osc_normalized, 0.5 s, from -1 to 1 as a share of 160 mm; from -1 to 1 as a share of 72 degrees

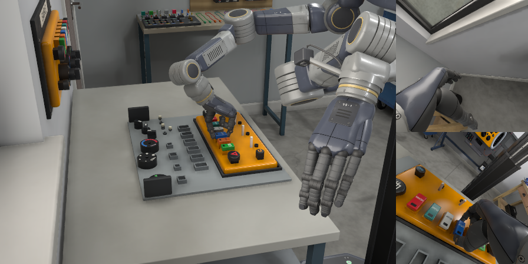R 465 -140 54, 2 0 -100, -100 -1 -2, 19, tips 14 22 124, 15 67 125, 7 45 63, -10 43 56, -22 42 51. L 474 505 281, 0 0 -100, -73 -68 0, 96, tips 15 12 123, 21 -106 124, 4 -106 125, -13 -107 122, -28 -104 102. Base. Camera 785 1051 673, -18 -88 -45, -98 21 -1

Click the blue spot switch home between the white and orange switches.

[-0.006, -0.003, -0.013, 0.000, 0.000, 0.000, 0.93, -0.010, -0.091, 0.039, -0.014, 0.090, 0.044, 0.000, 0.000, 0.000, 0.000, 0.000, 0.000, 0.000, 0.000, 0.000, -0.005, 0.001, 0.002, 0.000, 0.000, 0.000, -1.00, 0.000, 0.000, 0.000, 0.000, 0.000, 0.000, 0.000, 0.000, 0.000, 0.000, 0.000, 0.000, 0.000, 0.000, 0.000, 0.000, 0.000, 0.000]
